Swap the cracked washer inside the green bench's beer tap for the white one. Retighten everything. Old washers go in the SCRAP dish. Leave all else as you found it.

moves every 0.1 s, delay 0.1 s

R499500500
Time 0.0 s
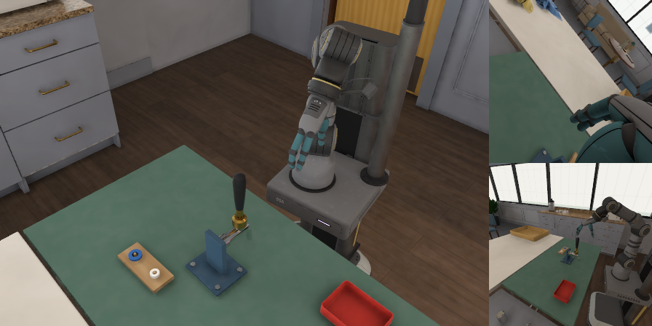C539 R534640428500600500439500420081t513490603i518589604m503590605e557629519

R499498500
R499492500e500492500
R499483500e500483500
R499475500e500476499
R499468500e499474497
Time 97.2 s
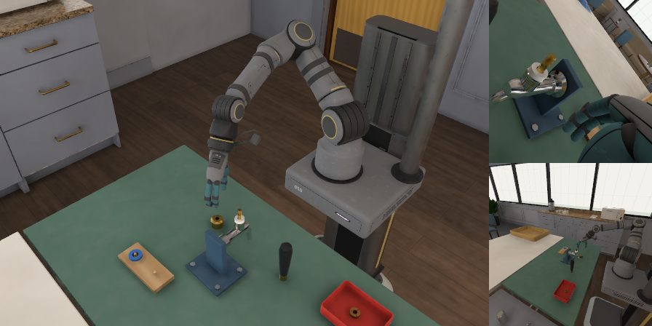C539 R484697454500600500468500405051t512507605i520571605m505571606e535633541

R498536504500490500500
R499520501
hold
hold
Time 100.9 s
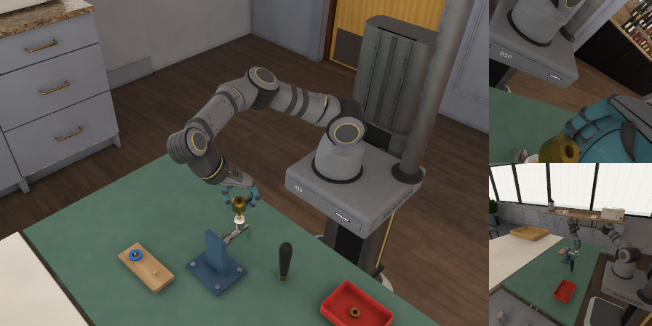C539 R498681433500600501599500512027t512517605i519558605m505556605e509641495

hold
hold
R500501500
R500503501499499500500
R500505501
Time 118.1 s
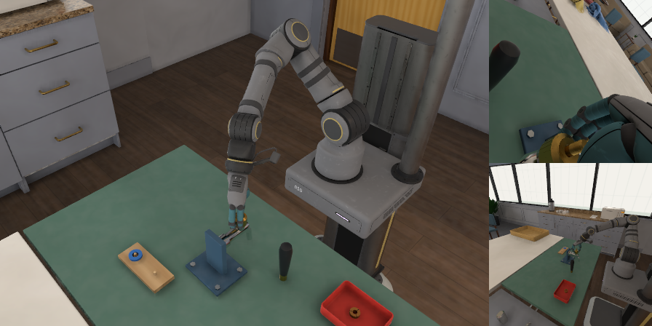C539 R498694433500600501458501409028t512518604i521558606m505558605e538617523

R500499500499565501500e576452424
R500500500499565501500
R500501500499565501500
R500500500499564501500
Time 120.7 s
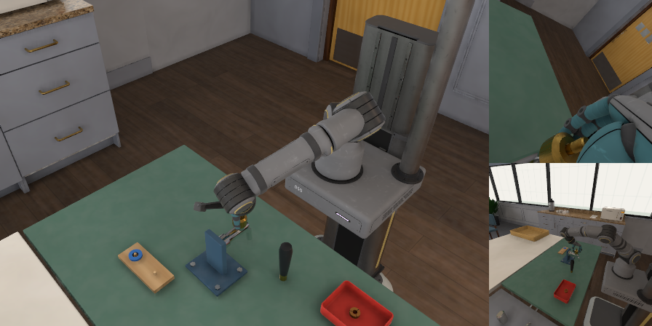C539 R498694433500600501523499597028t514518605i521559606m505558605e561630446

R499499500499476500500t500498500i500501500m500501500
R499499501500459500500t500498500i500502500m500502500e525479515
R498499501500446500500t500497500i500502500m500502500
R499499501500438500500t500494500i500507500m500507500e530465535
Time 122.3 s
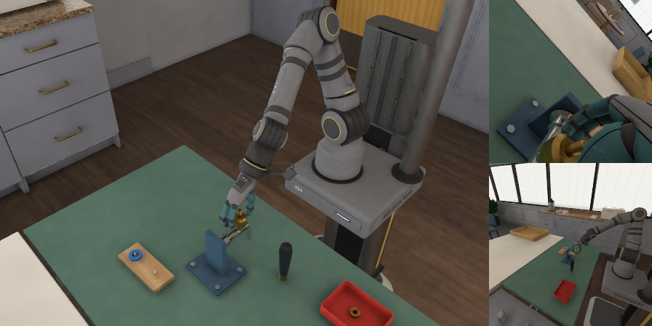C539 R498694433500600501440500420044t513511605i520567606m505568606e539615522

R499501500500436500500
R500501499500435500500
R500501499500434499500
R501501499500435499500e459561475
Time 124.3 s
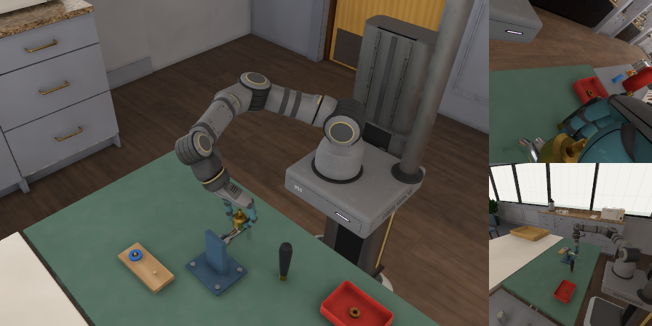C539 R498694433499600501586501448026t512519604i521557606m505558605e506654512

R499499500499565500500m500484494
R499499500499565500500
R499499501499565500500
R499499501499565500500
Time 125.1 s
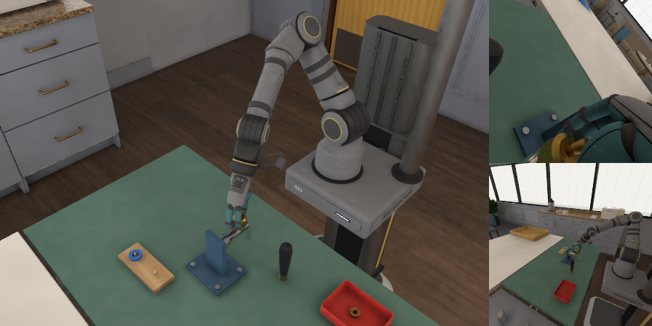C539 R498694433500600501450501413026t513519605i521557606m504557605e537617523

R500499500499564500500
R500500500500565501500
R500500501500564501500
R500499500500555501500
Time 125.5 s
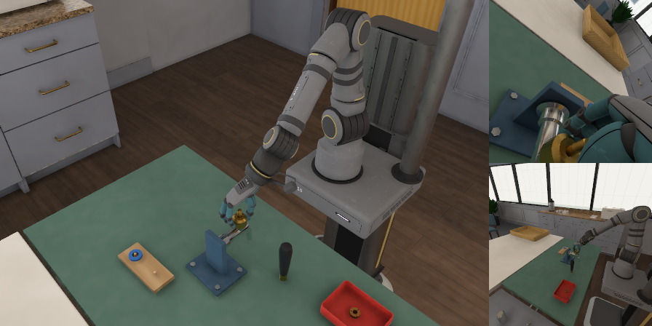C539 R498695433500600500402500482026t513518605i521557606m504557605e563604492

R501499500500543501500
R501499500500526500500
hold
hold
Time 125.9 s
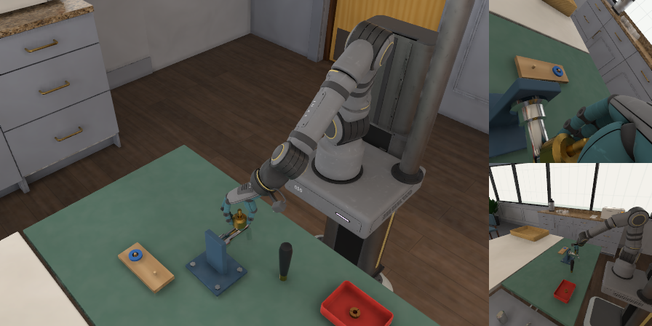C539 R498695433500600500402500520026t512519605i521557606m504557606e569606480

hold
hold
R500499500500507500500
R500499500500514500500
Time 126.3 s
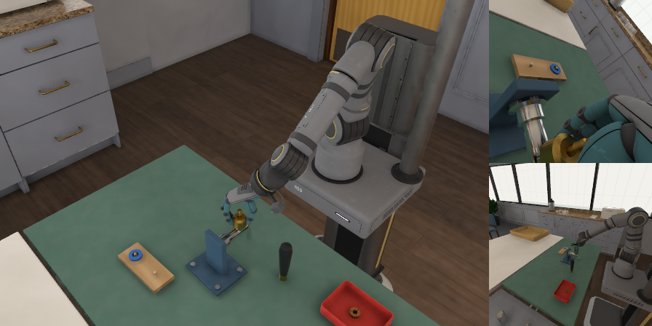C539 R498695433500600500403500522026t512519605i521557606m504557606e570606479

R500499500500519500500
R500499500500521500500e504508480
R500499500500521500500
R501499500500521500500
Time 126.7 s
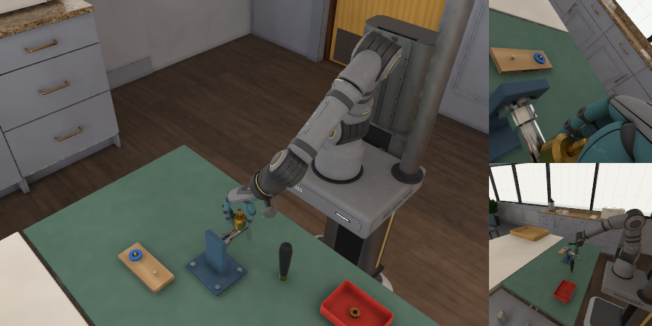C539 R498695433500600500412499547026t512519605i521557606m504557606e572609471

R501499500500521500500
R501499500499521500500
R500499500499521500500
R500499500500521500500
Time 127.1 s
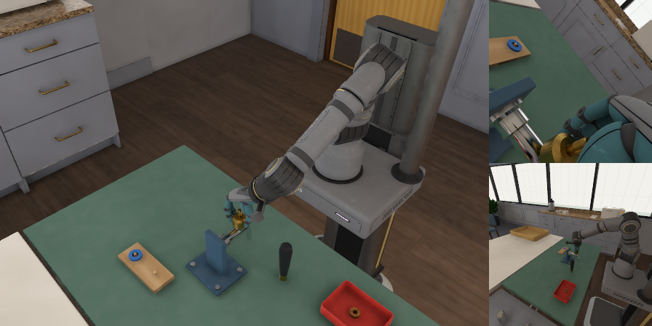C539 R498695433499600500424499565026t513519605i521557606m504557606e573612465

R500499500500522500500e495511483
R500499500500522499500
R500499500500522499500
R501499500500521500500
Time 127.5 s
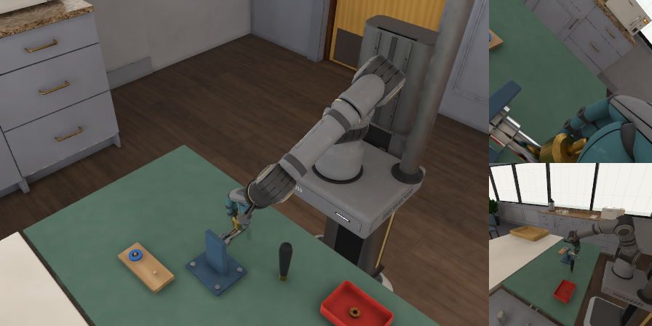C539 R498695433500600500444500583026t512519605i521557606m504557606e571616459

R501499500500521500500t506532488i496479493
R501499500499521500500
R501499500500522500500
R501499500500521500500e488510490
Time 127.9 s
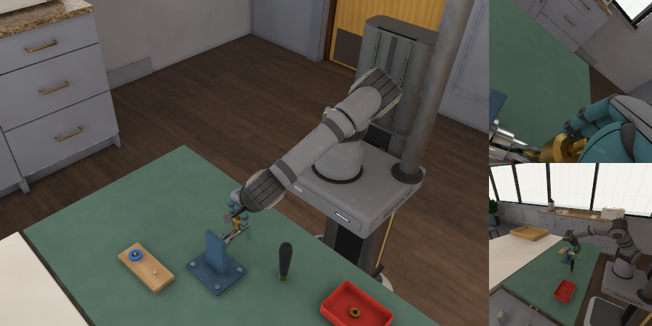C539 R498695433499600500470500595026t510519604i521557606m505558606e569621452

R501499500500517500500
R500499500500496500500
Rt511531488i497478492m500483493
R500499500
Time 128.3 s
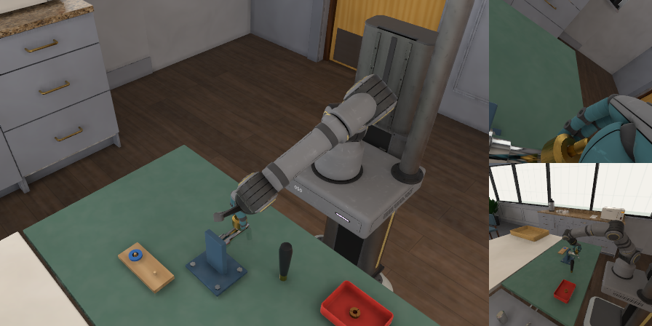C539 R498695433499600501476499597026t509519604i520558606m505558606e567623451

hold
hold
R499499500499500500500t507522494i496485496m499489496
R499499500498499499500t502505499i498497499m500497499
R499499500498489499500t500499500i499501500m500501500
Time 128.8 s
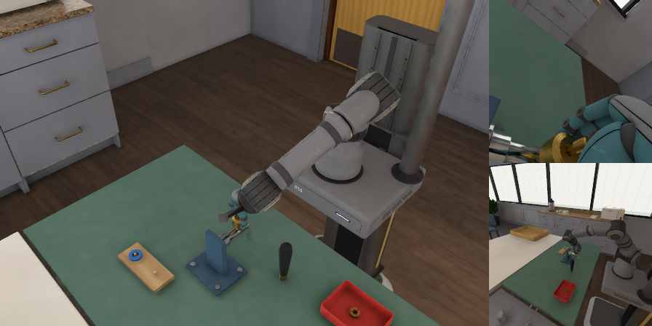C539 R498695434499600501473499596026t511519604i522557606m506558606e568622452

R498499499499476499500t500499500i500501500m500501500
R498498500500458500500t500498500i500501500m500501500
R498498500500445501500t502508499i498492498m500496498e514470542
R499499501500437501500t503520495i497486496m499489496
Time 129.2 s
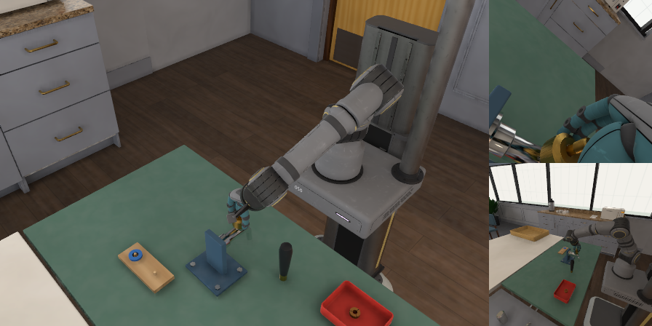C539 R498694433500600499443501582031t511516605i522560606m506561606e572615460

R499500501500436501500t504532489i497482494m499484494
R500500500500445500500t502535486i497482494m499484494e488475557
R500500499500457500500t499535486
R500501500500475500500
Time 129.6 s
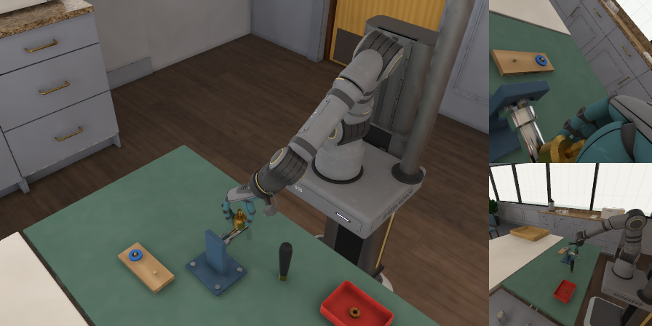C539 R498694433500600499403500525026t515518604i521556606m504557605e570606479

Rt499534487
R499501501500499500500t499533487
R499501501500504499500
R499501501500506499500
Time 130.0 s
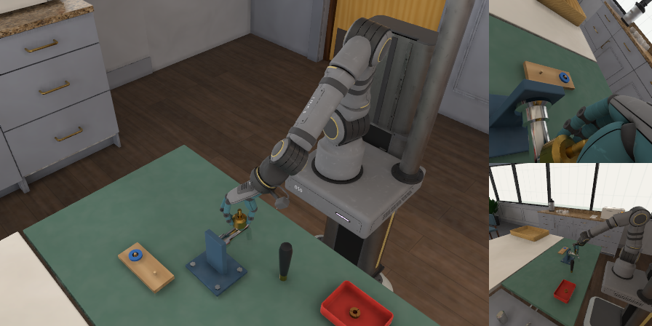C539 R498694433500600499400500510026t514519605i521557606m504558605e569605483

R499501501500506500500
Rt499533487
hold
hold
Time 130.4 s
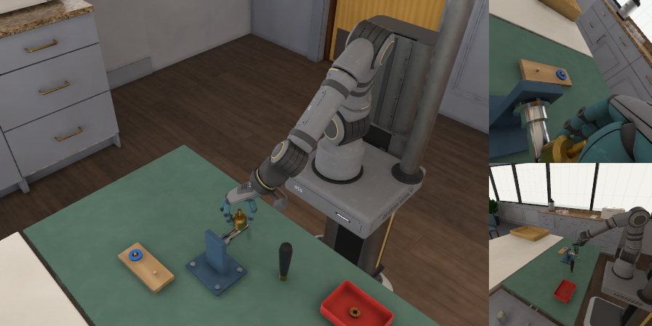C539 R498694433500600499401500515026t512519604i521557606m504558605e570606481

R499500502500509499500
R499500503500517499500
R499501503500522499500
R499501503500524500500e506509475
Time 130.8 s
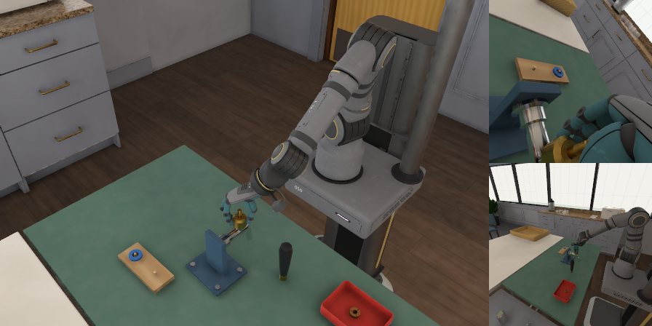C539 R498694433500600499402500522026t509519604i521556606m504559605e571606478

R500501503500525500500
R500501503501525499500
R500501503500525499500
R500501503500525499500
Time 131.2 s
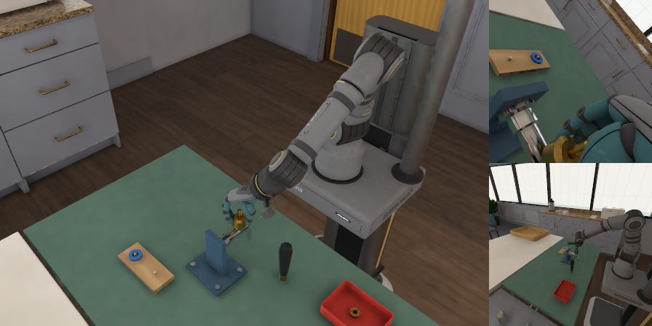C539 R498694433499600499412500548026t508519604i521556606m505559605e573610470

R501501503500525499500
R501501503500525499500
R501501503500524499500t506533487m500483493e495512481
R502501503500524499500
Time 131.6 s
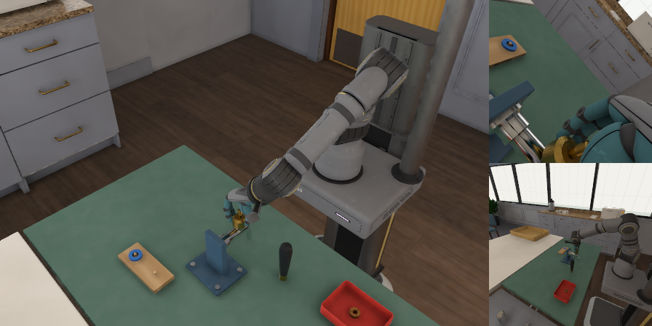C539 R497694433499600499429500570025t506520604i521556605m505559605e573614462

R502501503500520499500t509532488
R502501503500515499500
R500499501500498500500t512532488
hold
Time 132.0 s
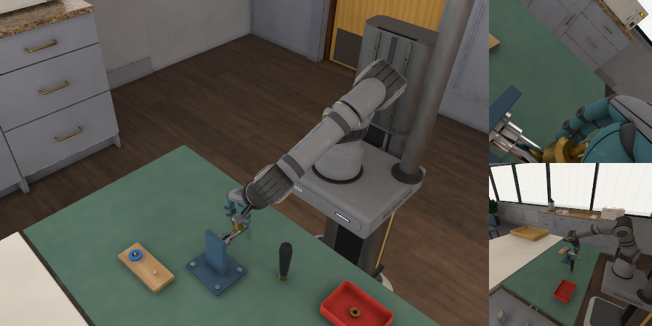C539 R497694433499600499447500585025t503520603i522555605m506560605e572617457

hold
Rt513533487
hold
Rt510526492i497488496m499486495
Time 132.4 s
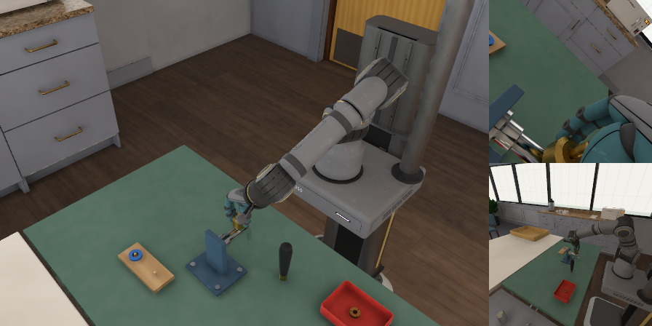C539 R497694433499600499441500581025t505519604i522555605m506560605e573617458

R500499501500501499500t503509499i499496499m500495499
R500499501500501498500t500499500i500501500m500501500
Rt500499500i500501500
R500498501t500499500i500502500m500502500
R500489501t500498500i500502500m500502500
R500478501t501495500i499507500m500505500
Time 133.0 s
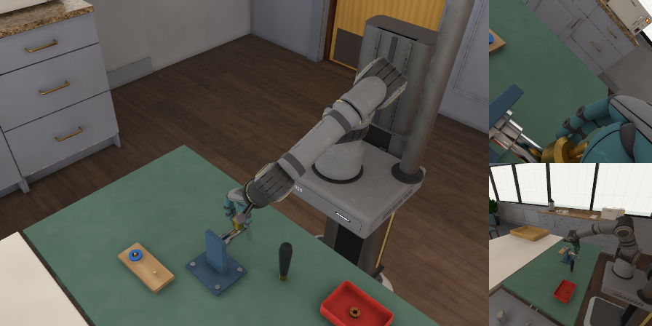C539 R497694433500600499441501581030t505517604i522557606m506562606e572617458

R500466500500500500500t505491499i500513499m500510499e499490514
R501461500500498500500t506493500i498511499m499507499e499488518
R503466498500489500500t506497501i498506500m499503500e501485524
R506476496500479500500i498501500e502483531
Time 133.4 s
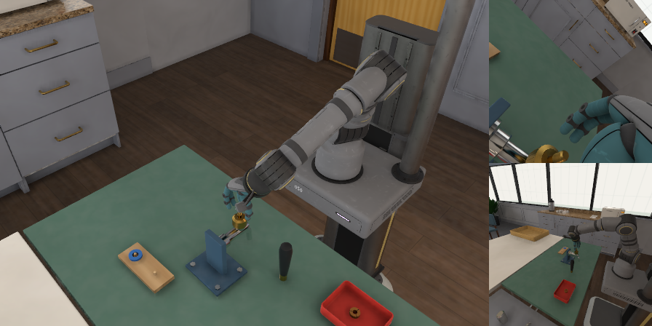C539 R498684433500600499441501581046t509510604i522568605m506570605e572614462

R511486492500465500500t502501500m500499500e499479544
R514491490500455500500i500499500m500499500e489477559
R517494488500447500500
R518497487500444500500
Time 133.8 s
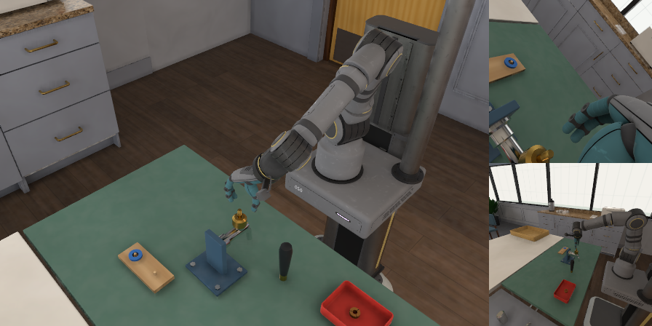C539 R501677430500600499416501555047t512510604i520569605m505569605e572607476

R518500486500443500500e448498573
R518501486500443500500e451508564
R517500486499443501500e458514555
R518501487499443500500e460519549
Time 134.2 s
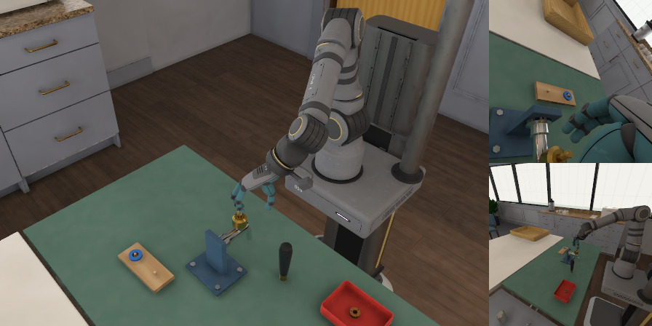C539 R508677425501600500402501481046t512510604i520569605m505569605e552606507

R517502487499443500500
R517504487499443500500
R516506487499443500500
R516508487500443500500
